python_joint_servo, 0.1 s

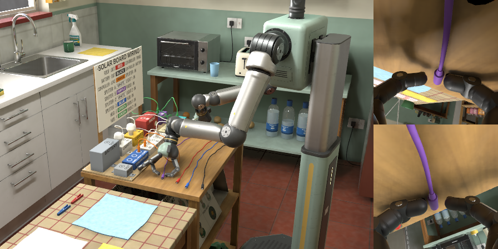R joints 29 6 -54 69 -2 -102 61, 534 -120 7, 11 -52 -85, 96 -18 24, 19, tips 0 -19 128, 23 103 129, 0 18 130, -23 102 129. L joints 2 30 -17 92 -18 -101 64, 424 437 6, -10 58 -81, -86 -46 -22, 18, tips 0 18 128, 23 -103 129, 0 -18 131, -23 -103 129. Torso joints 852. Base. Camera -600 1836 947, 50 -78 -37, -84 -54 1
right.servo_j([0.504, 0.102, -0.941, 1.211, -0.032, -1.776, 1.058])
right.gripper.move(0.019)
right.move_thumb(0.000, -0.019, 0.128)
right.move_index(0.023, 0.103, 0.129)
right.move_middle(0.000, 0.018, 0.130)
right.move_ring(-0.023, 0.102, 0.129)
left.servo_j([0.037, 0.519, -0.291, 1.601, -0.320, -1.767, 1.123])
left.gripper.move(0.018)
left.move_thumb(0.000, 0.018, 0.128)
left.move_index(0.023, -0.103, 0.129)
left.move_middle(0.000, -0.018, 0.131)
left.move_ring(-0.023, -0.103, 0.129)
torso.move(0.852)
base.move(0.000, 0.000, 0.000)

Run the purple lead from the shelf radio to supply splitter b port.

right.servo_j([0.511, 0.100, -0.965, 1.200, -0.025, -1.767, 1.078])
right.gripper.move(0.013)
right.move_thumb(0.000, -0.015, 0.129)
right.move_index(0.023, 0.102, 0.128)
right.move_middle(0.000, 0.013, 0.130)
left.servo_j([0.040, 0.530, -0.313, 1.600, -0.314, -1.759, 1.145])
left.gripper.move(0.012)
left.move_thumb(0.000, 0.014, 0.129)
left.move_middle(0.000, -0.013, 0.131)
torso.move(0.851)
